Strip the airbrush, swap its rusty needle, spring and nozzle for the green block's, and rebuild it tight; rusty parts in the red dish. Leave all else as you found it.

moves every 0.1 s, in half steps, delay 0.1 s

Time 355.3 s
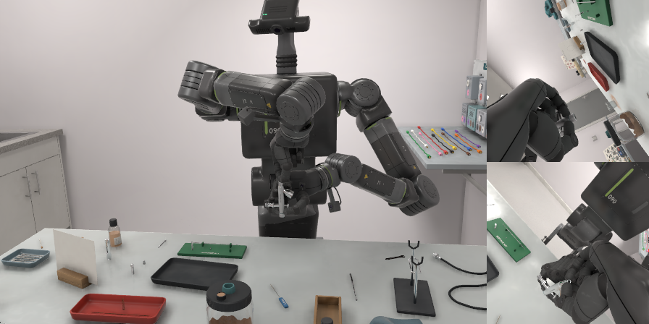C514 R517572483498600505487495599000t518535606i519554608m507543568r490541560l478541554e473519511 L515589480463524410593500462000t518465606i519445608m507455563r490457556l478458551e616605548

R498500501500500500500
hold
hold
R499500503500502500500t500501500i500499500
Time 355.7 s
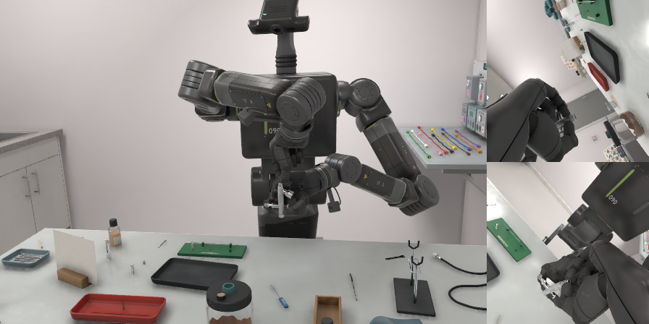C514 R517572483498600505486495599000t518535606i519554608m507543568r490541560l478541554e474519511 L515589480463524410593500462000t518465606i519445608m507455563r490457556l478458551e616605548

R499500503499510498500t500499500i500501500
R499500503499522498500t500498500i500502500
R499498503500540500500t500497500i500503500
R498498501500564500500t500497500i499503500
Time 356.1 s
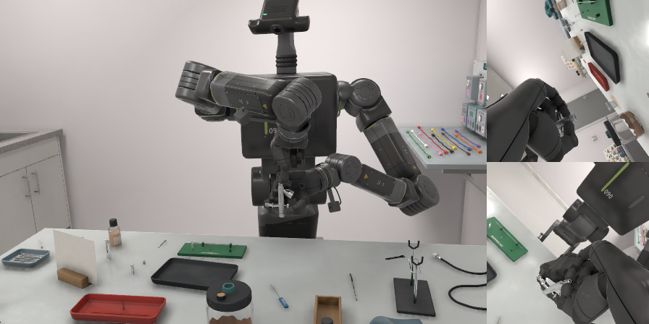C514 R517573483499600505497495600000t518534606i519555608m507543568r490541560l478541554e472519511 L515589480463524410593500462000t518465606i519445608m507455563r490457556l478458551e616605548

R498498501499584498500t500495500i499507500m500500502r500500502l500500501
R496498502497596499500t500498500m500500504l500500502e396516513
R496496502497604499500m500500505r500500503e384526521
R496496502498606496500t500501500l500500502
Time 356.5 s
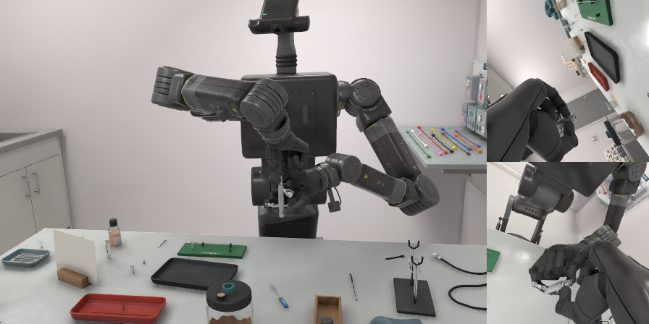C514 R517573482501600504555496583008t518530606i518562608m507543571r490541562l478541556e457521513 L515589480463524410593500462000t518465606i519445608m507455563r490457556l478458551e616605548

R497496499498608496500m499500503r500500502e395490545
R498496501498608496500r500500502l500500501
R499496503497606497500l500500501e424456556
R499498503497602497500r500499501e446434557
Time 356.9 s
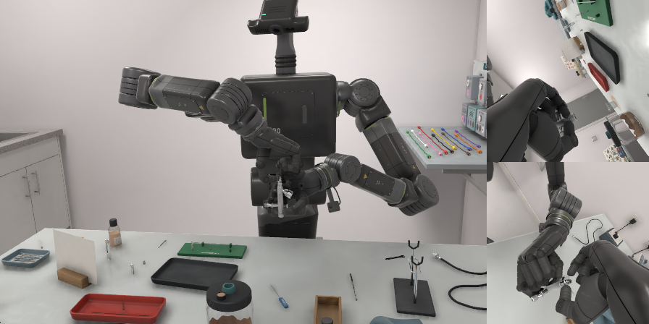C514 R517573482504600500597496522007t518531606i518563608m506543574r490541564l478541557e435520521 L515589480463524410593500462000t518465606i519445608m507455563r490457556l478458551e616605548

R501496502497598499500r500499501
R501496502499586498500l501499501e510396548
R503498503499576498500l501498502
R502498504499568498500l501499501e590360550
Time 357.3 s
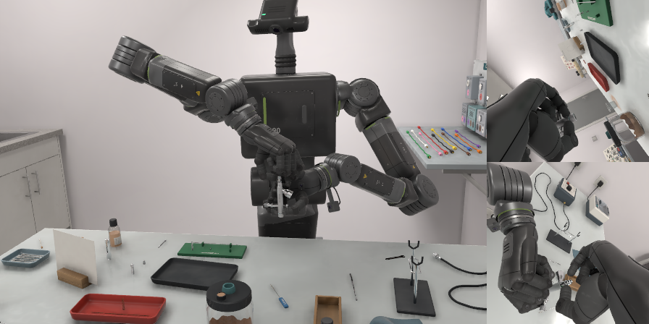C514 R516573482504600497591495458007t518531606i518563608m506543574r490540566l478540559e430503532 L515589480463524410593500462000t518465606i519445608m507455563r490457556l478458551e616605548

R502496504499556498500e606374547
R498496501497542499500e589416537
R499498503500534500500e557456520
R498498501500532500500e536476512
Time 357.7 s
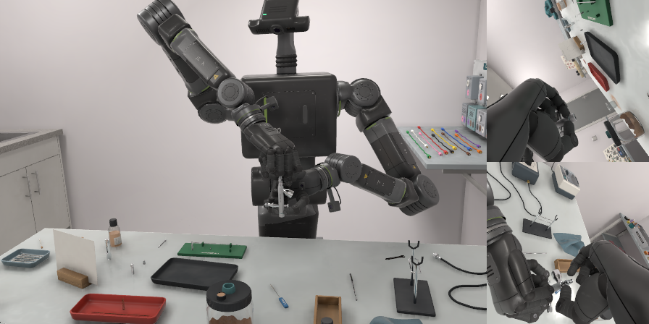C514 R516573482503600494570494428007t518531606i518563608m506543574r490540566l479539559e448480540 L515589481463524410593500462000t518465606i519445608m507455563r490457556l478458551e616605548

R498498501500532500500e517490503
R498498501500534500500
R501498502499544498500e481522482
R501500502499568498500e477540464
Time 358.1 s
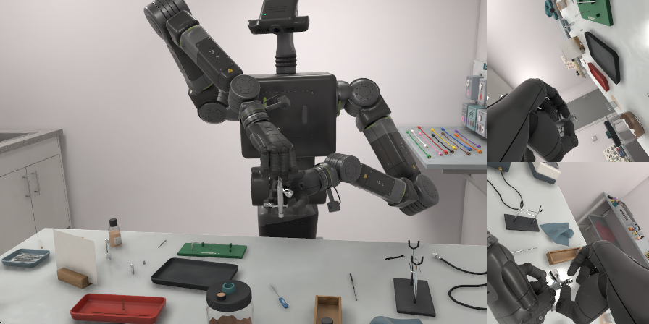C514 R516572482501600494551494414007t518531606i518563608m506543574r490540566l479539559e452477542 L515589480463524410593500462000t518465606i519445608m507455563r490457556l478458551e616605548

R498498501499590498500e495550450
R499496503499602498500e540532452
R500498504497600499500e563524454
R502498505498584501500e558528459
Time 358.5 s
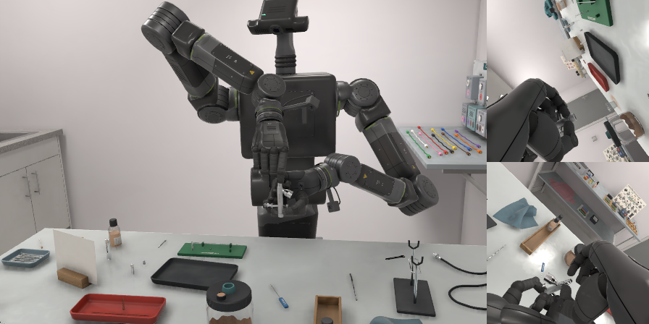C514 R515572482499600493489493401007t518531606i518563608m506543574r490540566l479539559e452485533 L515589480463524410593500462000t518465606i519445608m507455563r490457556l478458551e616605548

R502500505501562502500e538532463
R500500504501532502500
R496498502
hold
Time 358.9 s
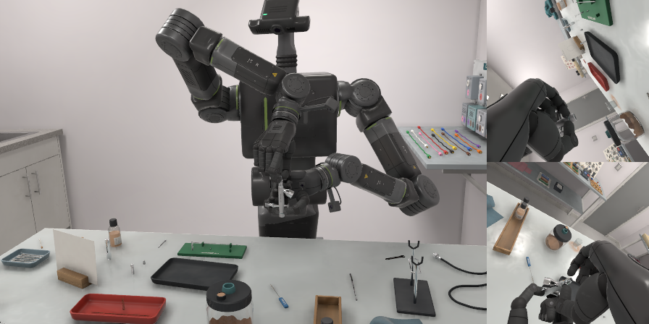C514 R516572482496600494455492411007t518531606i518563608m506543574r490540566l479539559e461490526 L515589480463524410593500462000t518465606i519445608m507455563r490457556l478458551e616605548

hold
R499498503501500497500t500501500i500499500e489510494
R499500503500500496500t500505500i501495500e482516493
R496500502e487512495
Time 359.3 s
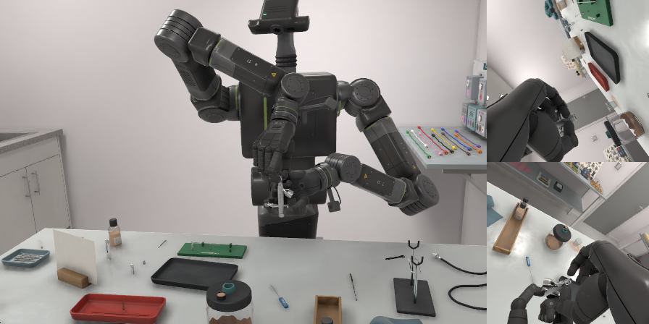C514 R516572482497600494455493411007t518531606i518563608m506543574r490540566l479539559e460491526 L515589480463524410593500462000t518465606i519445608m507455563r490457556l478458551e616605548

Ri501495500e495506498
R499498503500498500500i500495500
R502498504500496500500t500501500i500495500e489512494
R501498502500494500500t500501500i500495500
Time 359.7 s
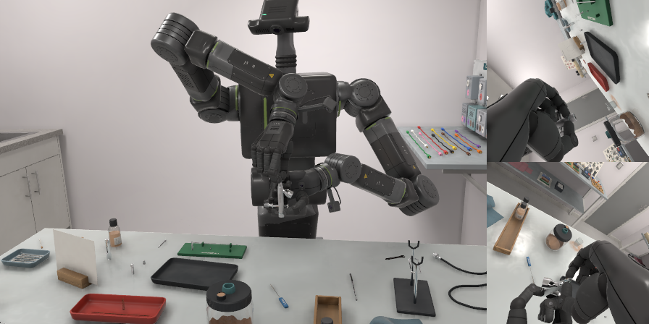C514 R515573482497600494455493411000t518536606i519556608m506543574r490540566l479539559e458492525 L515589480463524410593500462000t518465606i519445608m507455563r490457556l478458551e616605548

R498498501500490500500t500499499i500499499
R498498501500478500500t500502498i500498497m500500497r500500498l500500498
R499498503500466500500r500500497
R499498503500448500500t501504499i501496499m500500497l501500497
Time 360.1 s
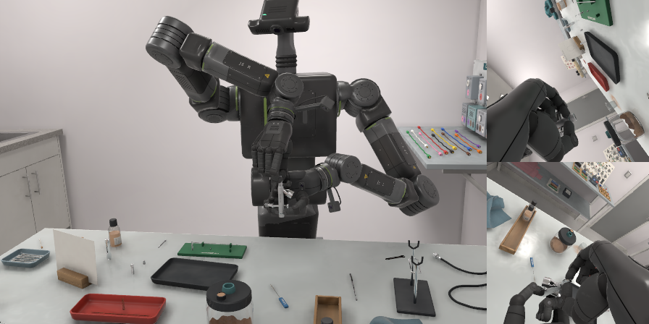C514 R515573482498600494466493406000t518535606i519555607m506543573r490540565l479540558e455494525 L515589480463524410593500462000t518465606i519445608m507455563r490457556l478458551e616605548

R498498501500436500500t500503499m500500497r500500497e431512517
R498498501500430500500m500500497r500500497l501500498
R498498501498428501500m500500497l500500498
R501498502500428500500t500504498i500497498m500500497r500500497l500500498e435524522
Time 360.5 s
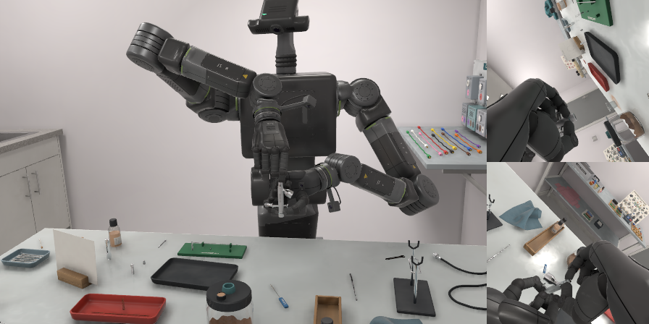C514 R515572482501600494511494401000t518535606i519554608m506543569r490540561l479540555e442497528 L515589480463524410593500462000t518465606i519445608m507455563r490457556l478458551e616605548

R501498502500428500500m500500497r500501498l500501498
R501498502500426500500r500501498l500501498
R501498502500426500500m500501498
R502496499498430501500
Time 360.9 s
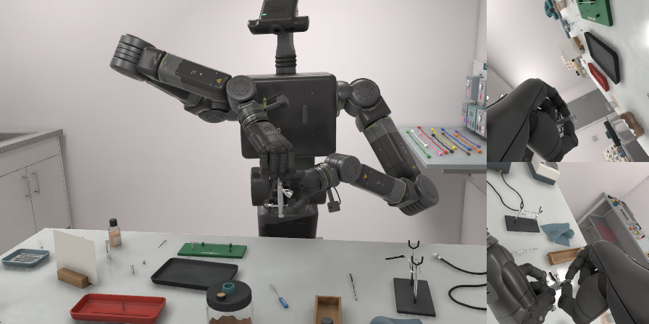C514 R516572482503600495559494420000t518536606i519555608m506543566r490541559l479541553e430502532 L515589480463524410593500462000t517465606i519445608m507455563r490457556l478458551e616605548

R502496499497432499500r499501499l500501499e470560491
R502498499498430501500
R500498500500428500500
R502498504500426500500
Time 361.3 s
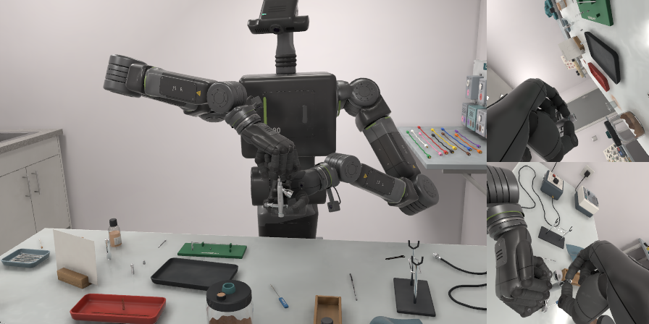C514 R516572481505600497590494457000t517536606i519555608m506544565r490542558l478542552e424513531 L515589480463524410593500462000t517465606i519445608m507455563r490457556l478458551e616605548

R503498503500424500500
R504498505498424501500
R504498505498426501500
R503498503498426501500t501503499r500501500e552522464
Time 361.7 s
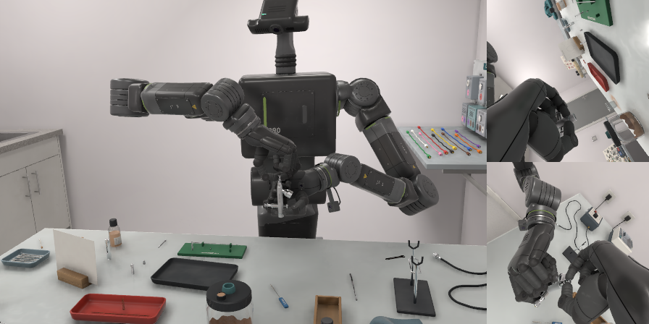C514 R516572482506600500599494508000t517536606i519555608m506544565r490542558l478542552e427526524 L515589480463524410593500462000t517465606i519445608m507455563r490457556l478458551e616605548

R503498503499426503500m500500501l501499501
R502496504499426503500t500502499i500498499m500500502r500500501
R502496504499428503500t500502499r500499502l500499502
R502498504501428502500m500500502e575500471
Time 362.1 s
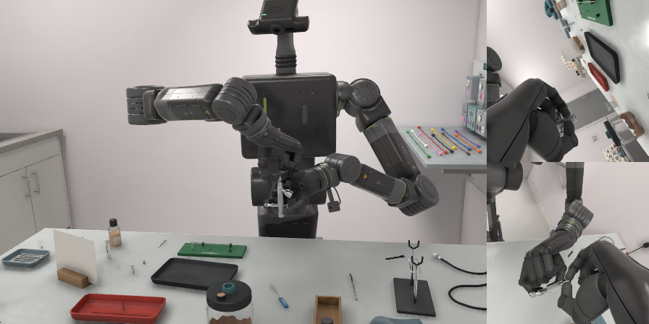C514 R517572482505600502582495558000t518536606i519555608m506544566r490542558l479541553e439530517 L515589480463524410593500462000t517465606i519445608m507455563r490457556l478458551e616605548

R502498504500428500500
R500498504498426501500e576486479
R500498504499428503500t500503499i500497499
R500496504499428503500l501500500 Lt503480489
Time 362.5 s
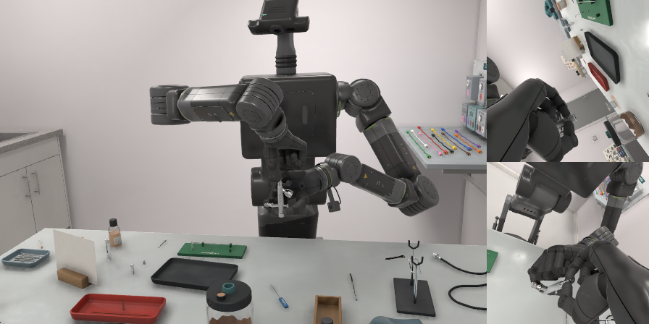C514 R517572482503600504542495591000t518536606i519555608m506544567r490541560l478540554e454530512 L515589480463524410593500462000t517465606i519445608m507455563r490457556l478458551e616605548

R500500504499428503500i501496498m500500499r500501499e572472494
R500498504498436501500t501504499l501501499e561444504
R499494503498450501500t501503499i501497498e552436510
R497496503500470500500i500497499
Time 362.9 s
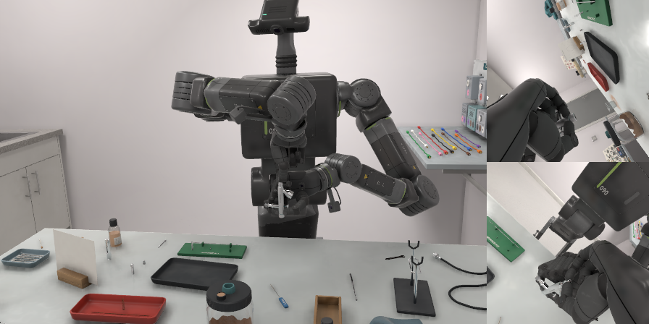C514 R517572483500600504496496600000t517536606i519554608m506544566r490542559l479541553e468524510 L515589480463524410593500462000t518465606i519445608m507455563r490457556l478458551e616605548

R496496502t500502499m500500501r500499501l500499501e517482503
R496498502500498500500
R498496501
hold
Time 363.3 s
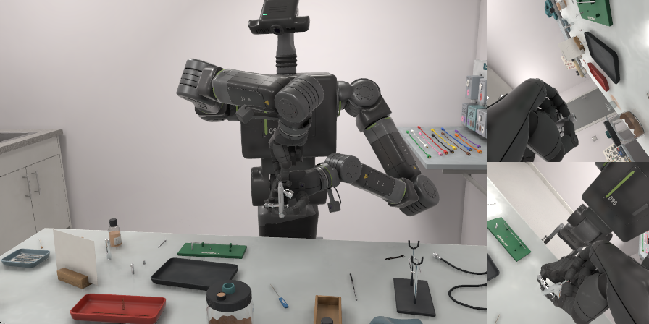C514 R517571483500600504486496599000t517536606i519554608m506544567r490541560l478540554e473518511 L515589480463524410593500462000t518465606i519445608m507455563r490457556l478458551e616605548

hold
R500492504
R500486504e505488502
R499482503e509480505
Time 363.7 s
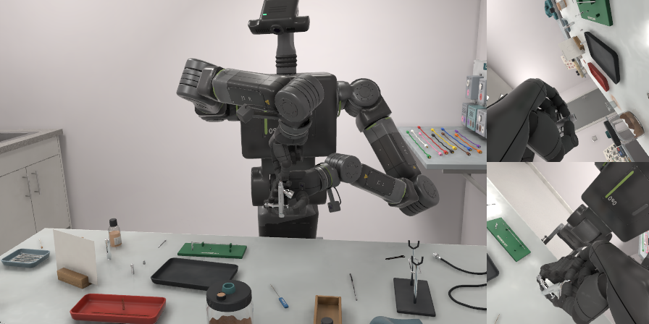C514 R517570483500600505487495599000t517536606i519554608m506544567r490541560l478540554e473518511 L515589480463524410593500462000t518465606i519445608m507455563r490457556l478458551e616605548

R499482503e509482505
R499486503e507490501
Re503496501
hold
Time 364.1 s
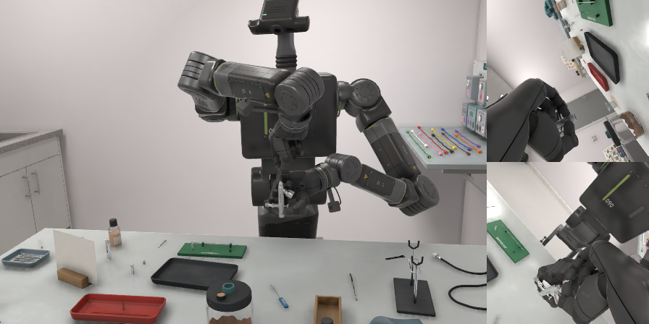C514 R517568483500600505486495599000t517536606i519554608m506544567r490541560l478540554e474515512 L515589480463524410593500462000t518465606i519445608m507455563r490457556l478458551e616605548

hold
R487500506500508500500
R473500512500520500500
R447500519500536500500
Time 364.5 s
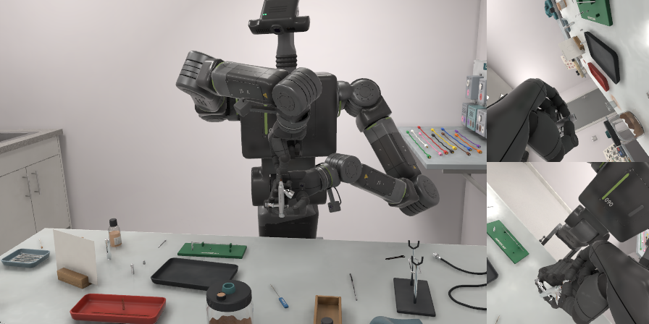C514 R515568483500600505490495599000t517536606i519554608m506544567r490541560l478540554e473514513 L515589480463524410593500462000t518465606i519445608m507455563r490457556l478458551e616605548

R428502525500550500500e392484522
R413508530502560499500e371486535
R408514534502566499500e358506546
R404520536502568499500e350530556
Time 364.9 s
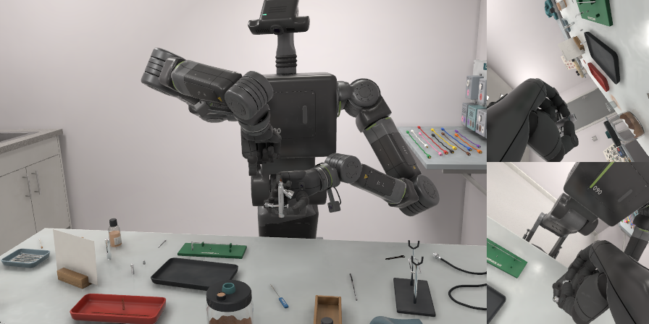C514 R501570488501600505527495596000t517536606i519554608m506544567r490541560l478540554e452512517 L515589480463524410593500462000t518465606i519445608m507455563r490457556l478458551e616605548

R405526533500568500500t501503499i501497498m500500501e357540568
R405532533500568500500e370532582
R405538533500570500500e384526593
R408544534502570499500e396530601
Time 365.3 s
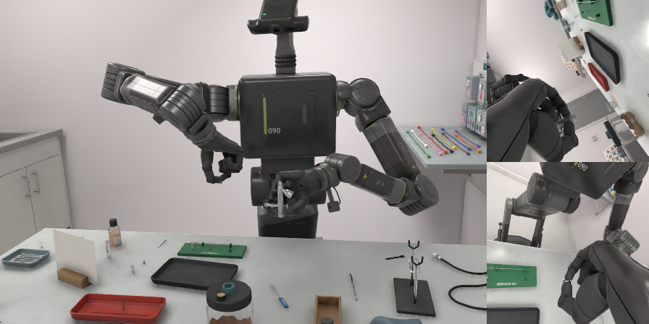C514 R481576495503600504570495572000t518536606i519554608m506544568r490541560l478540554e423518531 L515589480463524410593500462000t518465606i519445608m507455563r490457556l478458551e616605548

R408552534502568499500e410536603
R408562534500568500500e418552611
R408568534500568500500e427564620
R408576534500568500500e443558622
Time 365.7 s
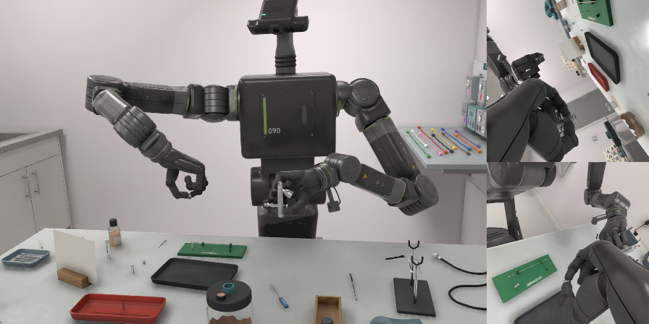C514 R461588502505600502595494529000t518536606i519554608m506544568r490541560l478540554e403525553 L515589480463524410593500462000t518465606i519445608m507455563r490457556l478458551e616605548

R410582534500566500500
R415588531500564500500
R422592530500560500500
R436586524498548501500
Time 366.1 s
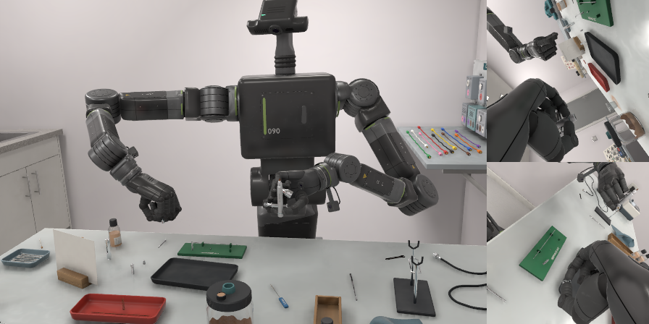C514 R442606508506600500598494482000t518536606i519554608m506544568r490541560l478540554e393537577 L514589481463524410593500462000t518465606i519445608m507455563r490457556l478458551e616605548

R457576517498532501500
R479564507499516503500
R492554501501506502500
R501538497
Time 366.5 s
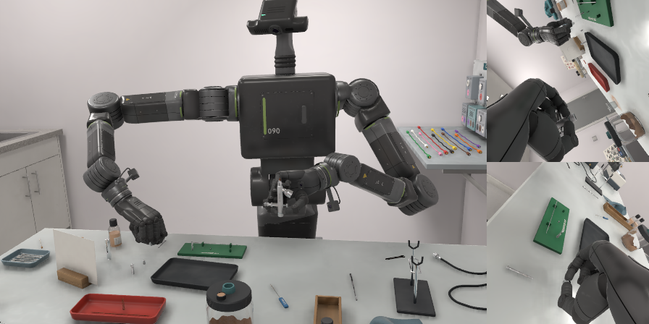C514 R434622511506600498593494463000t518536606i519554608m506544568r490541560l478540554e392541586 L515589481463524410593500462000t518465606i519445608m507455563r490457556l478458551e616605548

R502528499
R503518501
R503510501
R502504499
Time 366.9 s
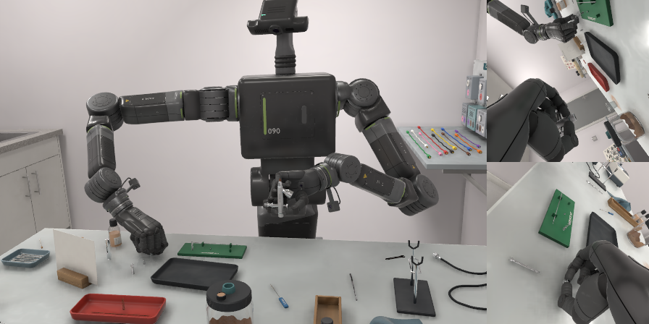C514 R434627511506600498593494463000t518536606i519554608m506544568r490541560l478540554e392541582 L515589481463524410593500462000t518465606i519445608m507455563r490457556l478458551e616605548

hold
hold
R503504501500500500500
hold
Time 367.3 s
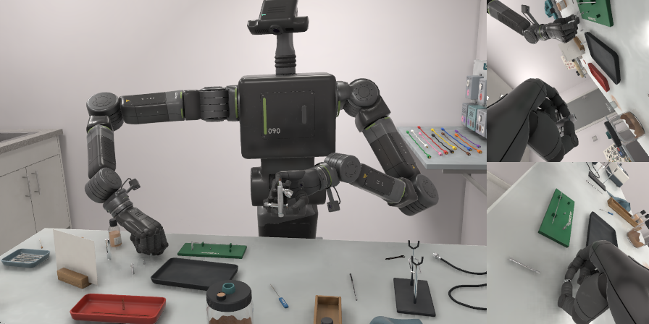C514 R434627511506600498593494463000t518536606i519554608m506544568r490541560l478540554e393541582 L515589481463524410593500462000t518465606i519445608m507455563r490457556l478458551e616605548

R501502502t500502500i500498499
R499500503t500501500i500499500
R499500503t500499500i500501500
Rt500498500i500502500
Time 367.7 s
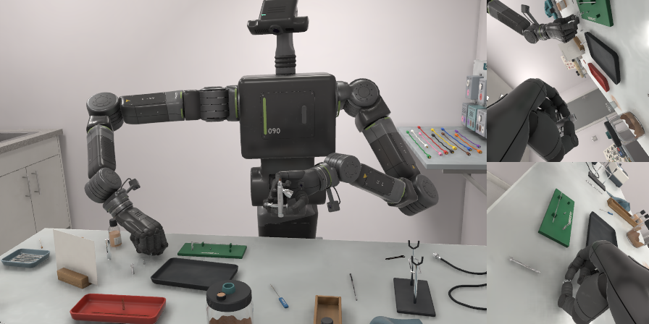C514 R434627511506600498592494462000t518536606i519554608m506544568r490541560l478540554e392541582 L515589481463524410593500462000t518465606i519445608m507455563r490457556l478458551e616605548

R501498502t500497500i500503500
R503488501t500497500i500503500
R506474499t500495501i499507500m500500502r500500502l500500501
R519452494t500497501m500500504l500500502
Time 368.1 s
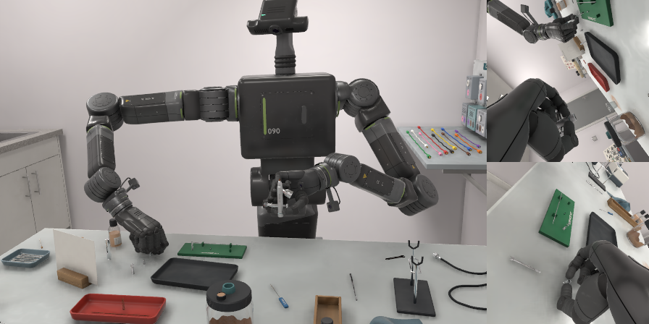C514 R434626511506600498593494463003t518533606i519558608m506544568r490541560l478540554e392541583 L514589481463524410593500462000t518465606i519445608m507455563r490457556l478458551e616605548

R534428487m500500505r500501503
R555406480r500500502l500500502
R570396475m500500502r500500502
R580396473m500500501r500500502l501500502
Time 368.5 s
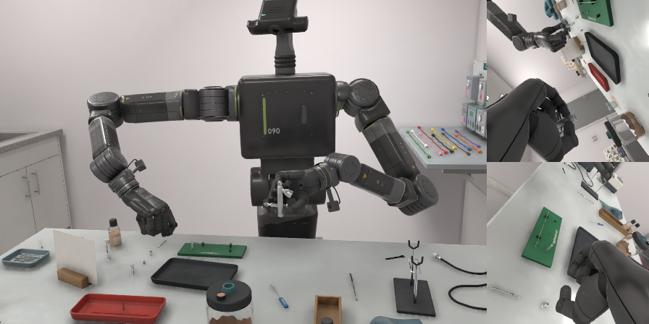C514 R442611508506600498592494462008t518531607i518563608m506544573r490541563l478540557e392541584 L515589481463524410593500462000t518465606i519445608m507455563r490457556l478458551e616605548

R584400472m500500501r500500502
R584406472
R584412472r500499501l500499501
R584422472r500499501
